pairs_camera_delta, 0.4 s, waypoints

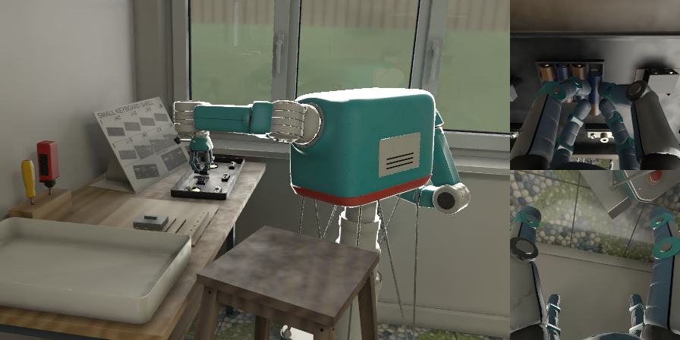R 424 232 1839, -3 97 25, -73 -20 66, 126, tips 0 -73 123, 72 0 123, 0 72 123, -72 0 123. L -198 -2 1802, -2 96 29, -62 -24 75, 15, tips 0 13 122, 15 0 123, 0 -15 123, -14 0 123. Base. Camera 1291, 3 -96 -29

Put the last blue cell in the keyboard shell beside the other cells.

L: position x=+0 y=+12 z=+3 rotation rx=+0.1 ry=+0.0 rz=+0.0 grip=-15 thumb thumb_x=+0 thumb_y=-10 thumb_z=-5 index index_x=-22 index_y=-3 index_z=-14 middle middle_x=+0 middle_y=+22 middle_z=-14 ring ring_x=+22 ring_y=-3 ring_z=-14 | base forward=+0 left=+0 turn_left=+0.0
